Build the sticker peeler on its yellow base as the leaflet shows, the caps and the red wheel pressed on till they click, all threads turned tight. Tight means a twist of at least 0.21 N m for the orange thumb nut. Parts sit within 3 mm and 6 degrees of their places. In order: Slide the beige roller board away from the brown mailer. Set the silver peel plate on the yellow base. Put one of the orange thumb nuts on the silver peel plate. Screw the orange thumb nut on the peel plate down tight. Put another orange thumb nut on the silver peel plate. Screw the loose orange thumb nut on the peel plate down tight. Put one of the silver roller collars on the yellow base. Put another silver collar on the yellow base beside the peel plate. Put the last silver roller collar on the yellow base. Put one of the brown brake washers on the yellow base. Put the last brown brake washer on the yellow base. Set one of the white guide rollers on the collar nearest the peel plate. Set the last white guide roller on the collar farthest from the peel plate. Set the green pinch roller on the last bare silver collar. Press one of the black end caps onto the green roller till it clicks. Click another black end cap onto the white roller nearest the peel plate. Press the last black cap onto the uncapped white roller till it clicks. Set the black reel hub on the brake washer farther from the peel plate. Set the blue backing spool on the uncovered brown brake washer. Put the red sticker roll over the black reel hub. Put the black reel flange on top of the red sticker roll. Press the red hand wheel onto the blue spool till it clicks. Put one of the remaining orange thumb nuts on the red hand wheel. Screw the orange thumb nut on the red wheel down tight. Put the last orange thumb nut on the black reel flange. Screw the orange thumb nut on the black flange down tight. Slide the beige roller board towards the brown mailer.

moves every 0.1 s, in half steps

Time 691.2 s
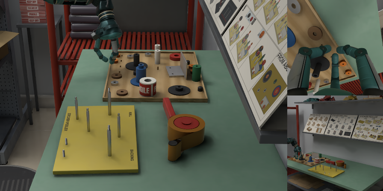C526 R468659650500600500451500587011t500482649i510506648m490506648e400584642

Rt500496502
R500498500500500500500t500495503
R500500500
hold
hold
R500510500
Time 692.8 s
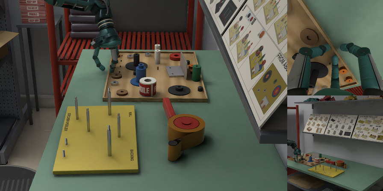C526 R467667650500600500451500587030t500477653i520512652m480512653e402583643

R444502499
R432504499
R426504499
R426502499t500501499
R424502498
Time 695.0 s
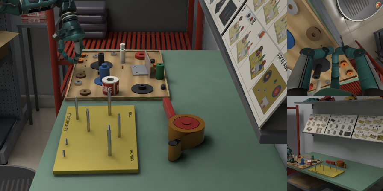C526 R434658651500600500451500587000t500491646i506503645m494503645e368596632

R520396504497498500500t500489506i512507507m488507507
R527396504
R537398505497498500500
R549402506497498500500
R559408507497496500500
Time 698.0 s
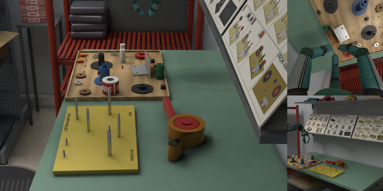C526 R505612650502599485438513577024t500480652i518510652m482510652e431555651

R500548500e500544500
R500544500e500542500
R500542500e500542500
R500544500e500544500
R500544500e500546500
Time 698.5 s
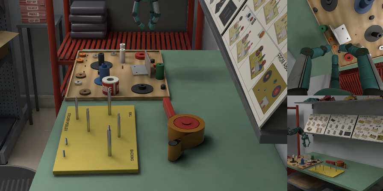C526 R506624650502599485438513577024t500480652i518510652m482510652e431566651

R500544500e500546500
R500544500e500546500
R500542500e500544500
R500542500e500544500
R500542500e500544500
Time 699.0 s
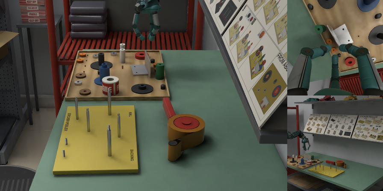C526 R506635650502599485438513577024t500480652i518510652m482510652e431578651

R500544500e500544500
R500544500e500544500
R500542500e500544500
R500536500e500544500
R500524500e500538500
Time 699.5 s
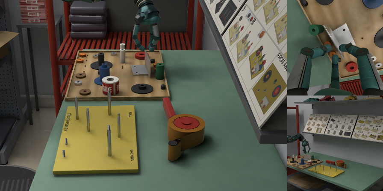C526 R506646650502599485438513577024t500480652i518510652m482510652e431589651

R500512500
hold
hold
R498502499
hold
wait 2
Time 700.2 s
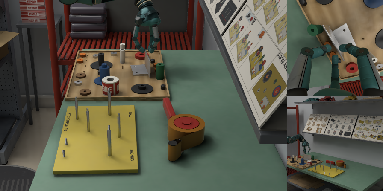C526 R506647650502599485438513577024t500480652i518510652m482510652e431592651

R498502499
R498502499503500500500
hold
hold
hold
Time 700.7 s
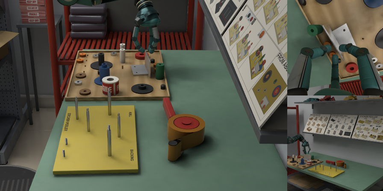C526 R505648650502599486438512577024t500480652i518510652m482510652e431593650

R501518498
R501534498
R501542498
R503534500
R501520498
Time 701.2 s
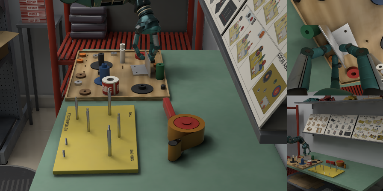C526 R506655650502599486438512577024t500480652i518510652m482510652e432591650

R500506500
hold
hold
Rt500505500i496498500m504498500
hold
Rt500505500i496498500m504498500
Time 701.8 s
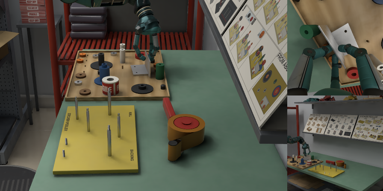C526 R506656650502599486438512578017t500484652i515509652m485508652e432591651

Rt500505500i496498500m504498500
Rt500505500i496498500m504498500
Rt500505500i496498500m504497500
Rt500505500i496498500m505497500
Rt500499500i499500500m505497500
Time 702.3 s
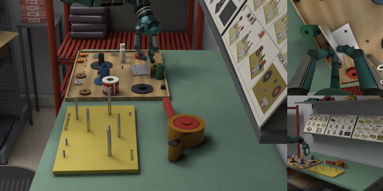C526 R506656650502599486438512577006t500490653i511506653m491505653e432591651

Rm505497500
Rt500502499i498499499m502499499
Rt500516493i482489489m516490488
Rt500527483i468482474m530483473
Rt500532476i460477461m537479461
Rt500526482i466480470m531482471
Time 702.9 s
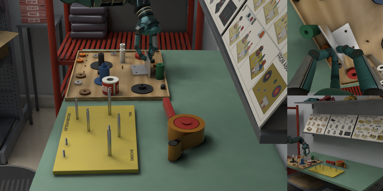C526 R506656650502599486438512578000t500494651i510506652m495503651e432591651

R500484500t500521486i471483477m526485478
R500456500
R500424500i470483476
R500396500t500523484i469482474m528484475
R503388487t500526481i466480469m531482470
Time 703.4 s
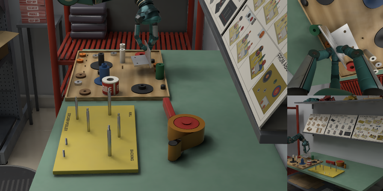C526 R506642650503599486438512577000t500494651i510506652m495503651e431592650

R506396464t500528479i463479465m534480466
R512418435t500529477i462478462m535480463
R513440410499502502500
R513458392m535480464
R509470387500502500500
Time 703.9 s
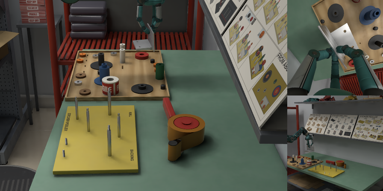C526 R509623632502599486439513578000t500495651i510506652m495503651e435589641

R505480386500502500500t500529478
R502482383
R496486384499502502500
R492488383
R488492385500504500500
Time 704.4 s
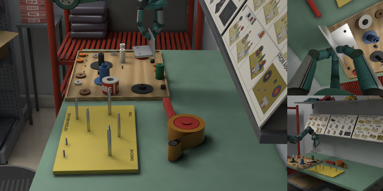C526 R508619602501599486440512579000t500495651i510506652m495503651e436590625

R482494385
R477496386498502499500
R472498385498502499500
R470502388
R464502389500502500500
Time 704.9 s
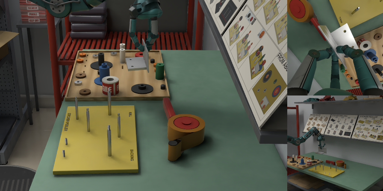C526 R502619573502599486442513580000t500495651i510506652m495503651e433593609

R460504390500502500500
R456506392500504500500
R452510394
R448510396
R445514399499502502500
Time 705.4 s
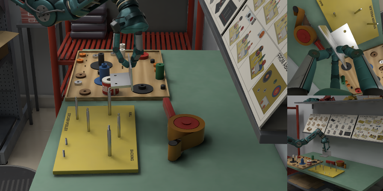C526 R492621548501599486443512581000t500495651i510506652m495503651e426595593

R441516401
R436522404500502500500
R433524407498502499500
R432530412498504499500
R429534417
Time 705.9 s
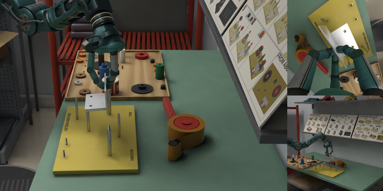C526 R474627521501599485445513583000t500495651i510506652m495503651e416599581

R431546423
R433558430500502500500
R448564447
R465560467
R484544487
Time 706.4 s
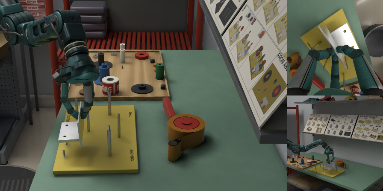C526 R460642505501599486446512583000t500495651i510506652m495503651e406604574

R494520498
hold
hold
R500498500
hold
R503500500502500504500
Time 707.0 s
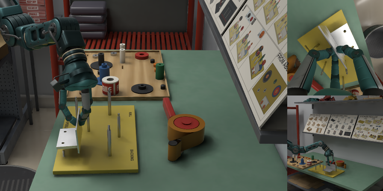C526 R459645504501599486446513583000t500495651i510506652m495503651e405605575

R504504498504502508500
R504516498504504508500
R503532500502502507500
R502540501
R500534500
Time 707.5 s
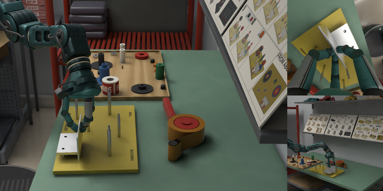C526 R460651504495599488447507584000t500495651i510506652m495503651e408602573

R500522500
R499510502
hold
hold
hold
R500500500t500525481i465480468m532482469
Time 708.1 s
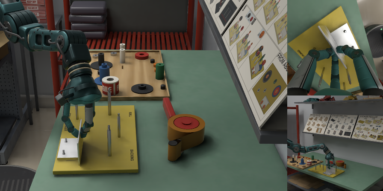C526 R460654504495599488447508584000t500495651i510506652m495503651e407602574

Rt500511491i479488484m517490485
Rt500492500i500500498m496502499
Rt500486502i508504500m488507502
Ri508505501
Rt500491502i508505501m489506502
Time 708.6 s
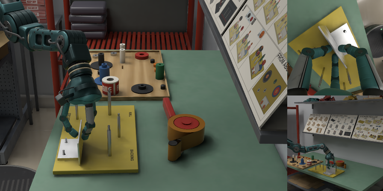C526 R460654504495599488447508584021t500481652i517510652m485509652e407602574

Rt500497501i503502501m496502501
hold
R500486500500500497500i499499500
R500462500498500496500
R502452510492498488500
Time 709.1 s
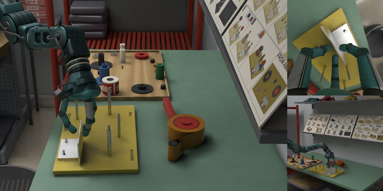C526 R460649504497599487447510584025t500479653i518510653m482510653e407603574

R505462529484494479500
R504478549477490471500
R501482575474486466500
R498486598472484465500
R491486613477482468500
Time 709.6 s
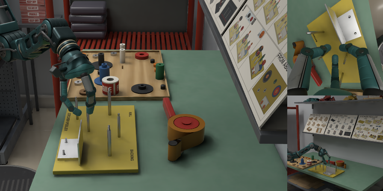C526 R461643518523592469446539574025t500479653i518510653m482510653e395624591

R484486618480482474500
R477488618484482479500
R472490617488482483500
R467490614490482487500
R459492614490484490500
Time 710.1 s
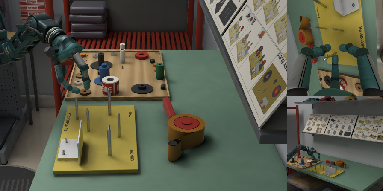C526 R455639550546580461444560557025t500479653i518510653m482510653e375638613

R452492610492484494500
R450494603494486498500
R457496581498490506500
R468498559500494513500
R483498530501496511500
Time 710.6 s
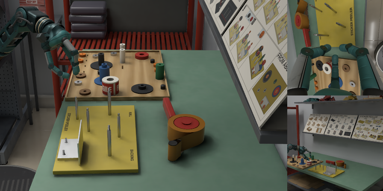C526 R444637571547580462437560550025t500479653i518510653m482510653e359641625

hold
hold
hold
R499500502
B503500493
B508500480
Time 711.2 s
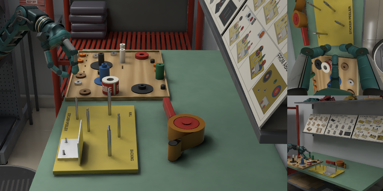C526 R444637572546581463437559550025t500479653i518510653m482510653e359641625

B514500464
R504502498 B520499450
R503502497 B525499438
B529498430
B531498425
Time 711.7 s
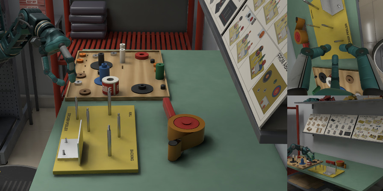C526 R443638554538581455447559561025t500479653i518510653m482510653e369641622

B531498423
B530498426
R498500499 B528498431
B524498440
B519499453
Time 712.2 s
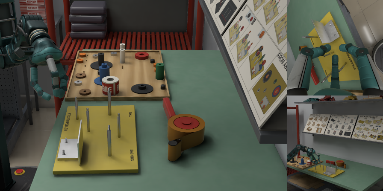C526 R437638529526581447464559572025t500479653i518510653m482510653e383641614

R499498502 B514499468
B508500483
R500498503
hold
hold
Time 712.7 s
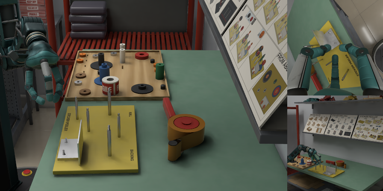C526 R435638524522581445468559574025t500479653i518510653m482510653e386641611

hold
hold
R523494516502496504500t500504500i497498500m504498500
R545488536502490507500t500506500i495497500m505497500
R569486558504486511500
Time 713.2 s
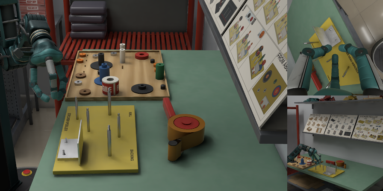C526 R438637526522581446466558574021t500481653i517510653m484509653e387641610

R577490573506484515500t500505498i494497497m506497497
R581494584505482517500t500501500i498499500m501499500
R578496589506480515500
R571498593507478513500
R564498596509478515500
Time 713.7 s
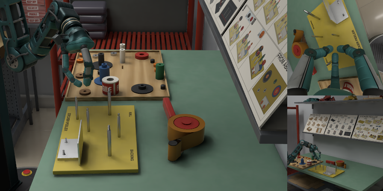C526 R459635548519586453446549569013t500485653i512507653m487507653e396640607

R558500601509478515500
R552500604509480515500
R546502609507478513500
R540502610507478513500
R530504612509478515500
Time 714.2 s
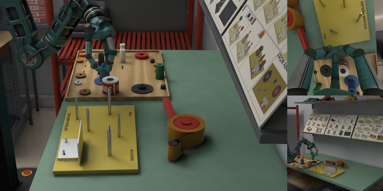C526 R472635575516591462428537559013t500485653i512507653m487507653e406638611

R522504613510478513500
R515504615510476513500
R508506614510476513500
R499508615510476513500
R492508615511476512500
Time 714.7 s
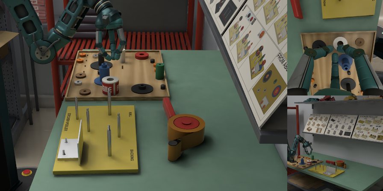C526 R475637605511595471414524545013t500485653i512507653m487507653e412636619

R485510614511476512500
R476510612510476510500
R468512610510474510500
R462514608512474510500
R454516602512474510500
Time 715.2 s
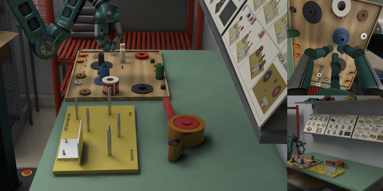C526 R469639632508598480405514528013t500485653i512507653m487507653e410636628

R447518601512474510500
R438522596512474510500
R434526591511474509500
R428530583512474507500
R423536576512474507500
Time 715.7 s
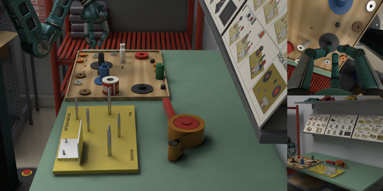C526 R452646659504600491400504504013t500485653i512507653m487507653e402637631

R422546568512476507500
R428556557512478507500
R447560537509484505500
R469556519506490502500
R488536508
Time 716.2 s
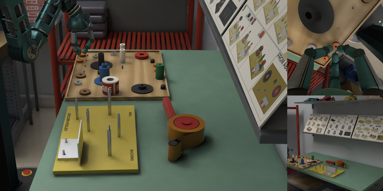C526 R437659672501600499401500488013t500485653i512507653m487507653e392640624

hold
hold
hold
hold
R500510497
R497520497
